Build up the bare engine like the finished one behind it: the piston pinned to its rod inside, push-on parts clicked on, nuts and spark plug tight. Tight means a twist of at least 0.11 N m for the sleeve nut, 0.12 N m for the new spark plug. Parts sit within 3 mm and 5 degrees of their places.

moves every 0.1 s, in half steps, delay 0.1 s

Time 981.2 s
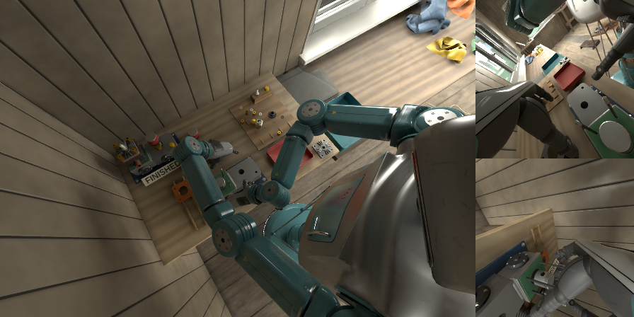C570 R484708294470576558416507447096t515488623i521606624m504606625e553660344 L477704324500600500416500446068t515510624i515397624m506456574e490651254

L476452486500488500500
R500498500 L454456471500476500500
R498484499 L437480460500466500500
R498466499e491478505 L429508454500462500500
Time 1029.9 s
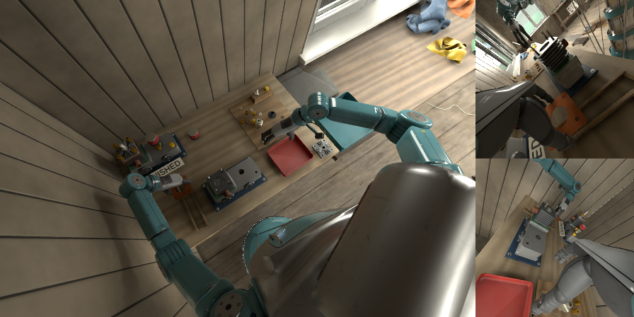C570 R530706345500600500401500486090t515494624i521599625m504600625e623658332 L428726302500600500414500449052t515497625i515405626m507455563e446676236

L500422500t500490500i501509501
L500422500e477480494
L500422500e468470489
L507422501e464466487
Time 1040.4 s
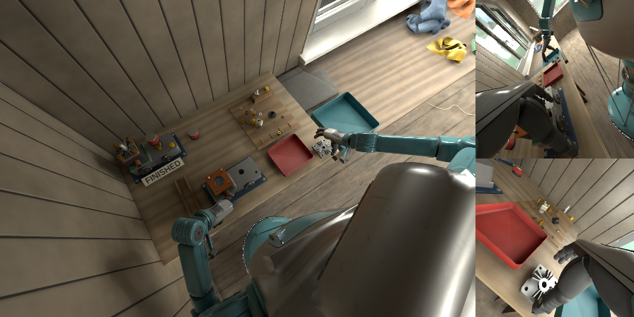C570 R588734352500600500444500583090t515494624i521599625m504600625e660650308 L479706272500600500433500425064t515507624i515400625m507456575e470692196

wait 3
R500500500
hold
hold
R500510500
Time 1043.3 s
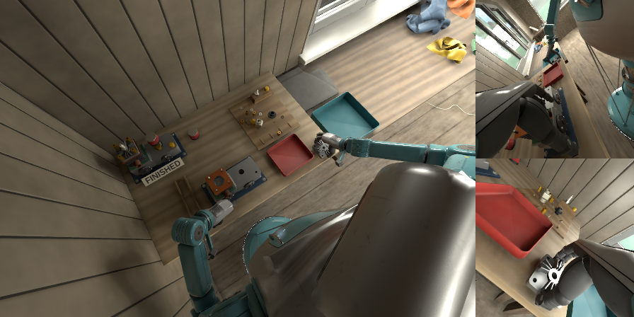C570 R589745353500600500447500585069t515505624i521589625m504589625e657658305 L479706272500600500433500425064t515507624i515400625m507456575e470692196

Rt502534495i500478498m500488498
Rt502535494i499476497m500487498
hold
R500492500
R500476500i500477498
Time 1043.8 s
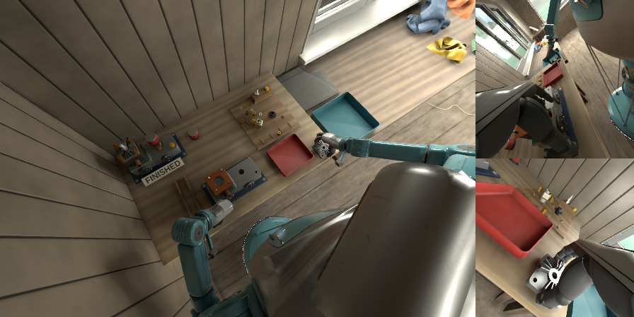C570 R589745353500600500447500585067t515506624i521588625m504588625e657658305 L479706272500600500433500425064t515507624i515400625m507456575e470692196

R490452497500496500500
R473428489500490500500
R448420479500480500500
R418430465500468500500
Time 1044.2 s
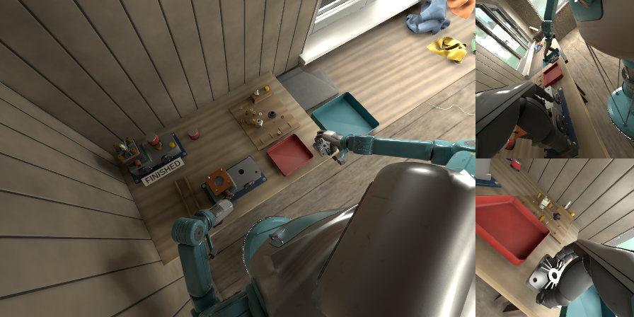C570 R587739353500600500445500584067t515506624i521588625m504588625e659653307 L479706272500600500433500425064t515507624i515400625m507456575e470692196

R397442456500460500500
R389448453500458500500
R389448453500458500500
R388448451500456500500e438538540
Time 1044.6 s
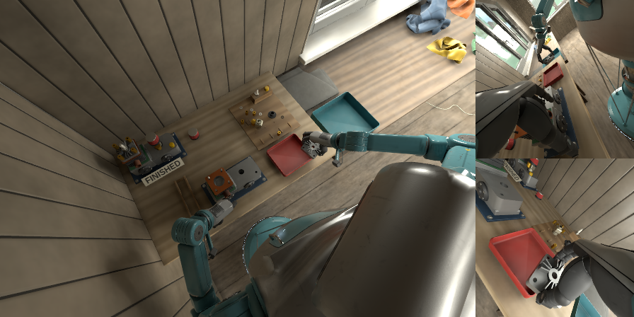C570 R567724344500600500425500566067t515506624i521588625m504588625e654656312 L479706272500600500433500425064t515507624i515400625m507456575e470692196

R388450451499456502500
R388450454499456502500
R389450453500456500500
R389448453500458500500
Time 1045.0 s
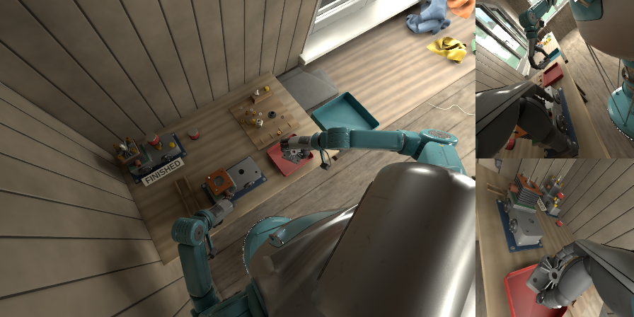C570 R543713334500600499408500539067t515506624i521588625m504588625e639664320 L479706272500600500433500425064t515507624i515400625m507456575e470692196

R388448451499458502500
R388448454499458502500
R389450453500456500500
R389450453500456500500
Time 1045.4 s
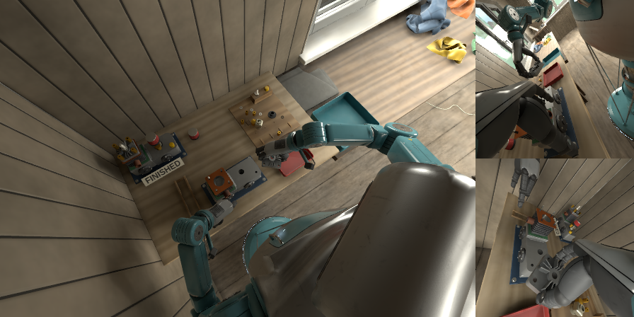C570 R523704325500600499401500512067t515506624i521588625m504588625e615668328 L479706272500600500433500425064t515507624i515400625m507456575e470692196

R388448451499458502500
R389448453500458503500
R389448453502456501500
R389450453500456500500
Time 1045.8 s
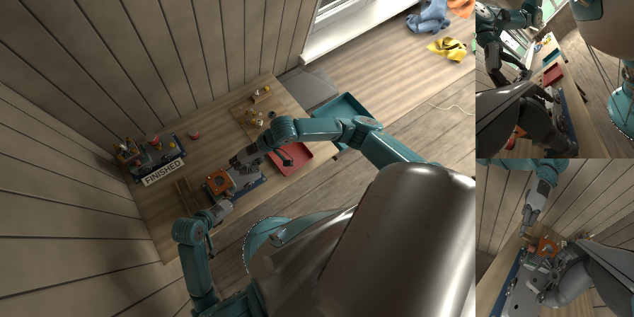C570 R497692314500600500403500477067t515506624i521588625m504588625e588664332 L479706272500600500433500425064t515507624i515400625m507456575e470692196

R397468456499462502500
R415504463500468503500
R443530475500478503500
R475540490e478502485
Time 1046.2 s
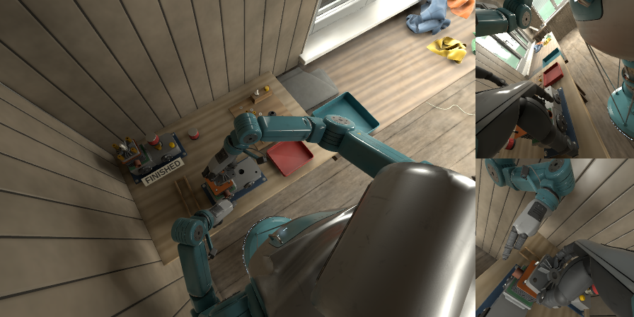C570 R476687305501600500413500450067t515506624i521588625m504588625e564656327 L479706272500600500433500425064t515507624i515400625m507456575e470692196

R494534498500498500500
R502522501e505496507
R500510500e504494508
Re505494507
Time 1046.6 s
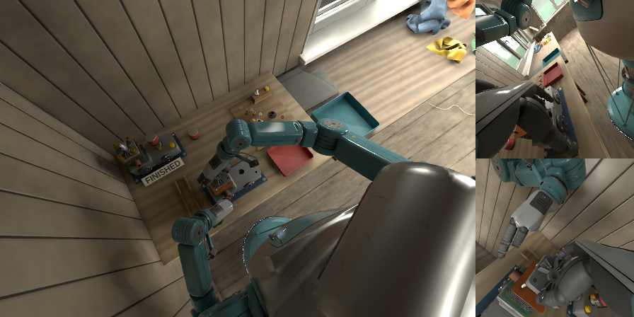C570 R472694303501600500416500446067t515506624i521588625m504588625e561656325 L479706272500600500433500425064t515507624i515400625m507456575e470692196

hold
hold
hold
hold
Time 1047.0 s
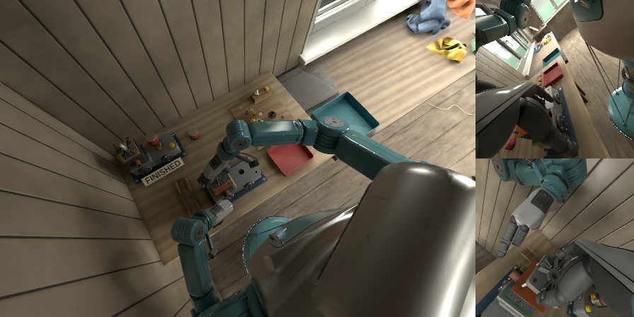C570 R472694303501600500416500446067t515506624i521588625m504588625e561655326 L479706272500600500433500425064t515507624i515400625m507456575e470693196

R501500498
R503502500502500501500
R503504500
R502506501500500503500
R500508500
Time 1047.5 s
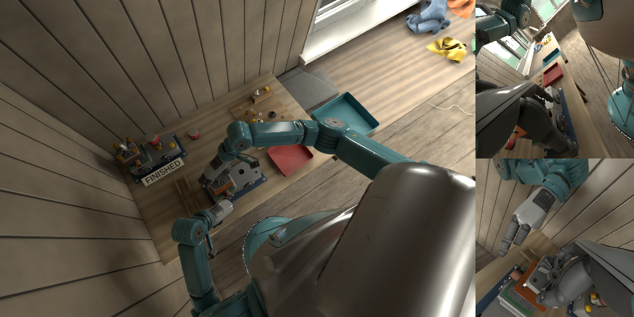C570 R473695303500600500416500446067t515506624i521588625m504588625e562656326 L479706272500600500433500425064t515507624i515400625m507456575e470693196

R501510498
R501510498
R501510498
R500510500
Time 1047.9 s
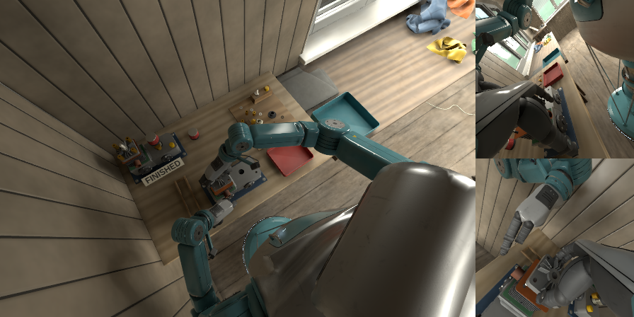C570 R473697303499600500416499446067t515506624i521588625m504588625e562657326 L479706272500600500433500425064t515507624i515400625m507456575e470693196

R500510500
R500508500
R502506501
hold
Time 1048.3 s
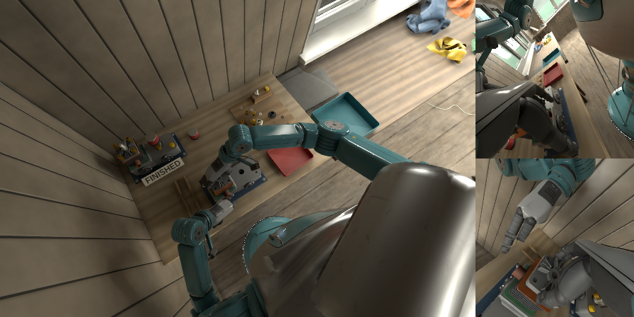C570 R473699303499600500416499446067t515506624i521588625m504588625e562658325 L479706272500600500433500425064t515507624i515400625m507456575e470693196

hold
R500500500
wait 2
R502508501
R502516501
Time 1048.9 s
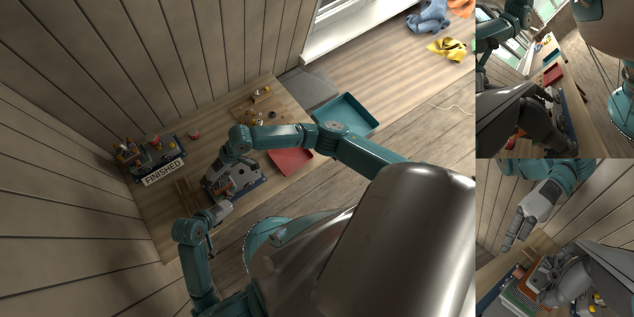C570 R473700303499600500416499446067t515506624i521588625m504588625e563658325 L479706272500600500433500425064t515507624i515400625m507456575e470693196

R502522501
R500522500
R500518500
R502510501
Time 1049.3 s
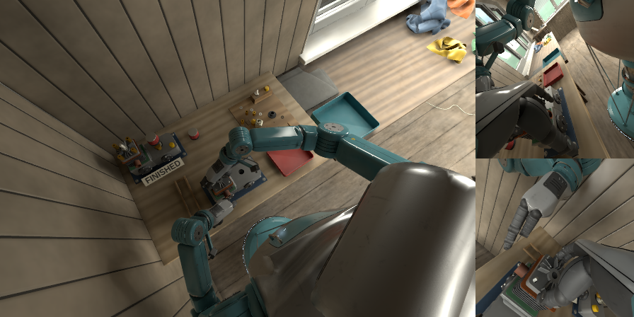C570 R473704303499600500416499446067t515506624i521588625m504588625e563660324 L479706272500600500433500425064t515507624i515400625m507456575e470693196

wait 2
R500502500t502526497i499482499m500490499
Rt500509500i500494500m500497500
Rt500499500i500501500m500501500
Rt500499500i500501500m500501500
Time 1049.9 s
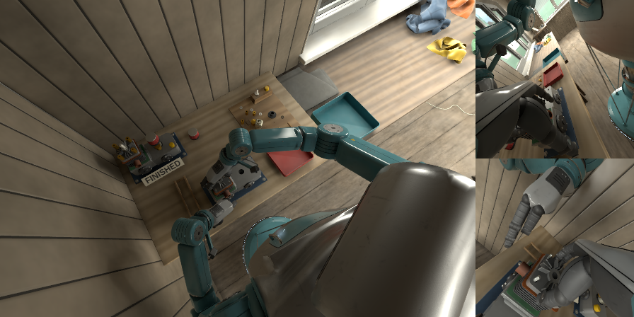C570 R473705303499600500416499446067t515506624i521588625m504589625e563661323 L479706272500600500433500425064t515507624i515400625m507456575e470693196

Rt500499500i500502500m500502500
Rt500499500i500502500m500502500
Rt500494500i500505500m500506500
Rt500490500i500509500m500509500
Rt500493500i500507500m500506500
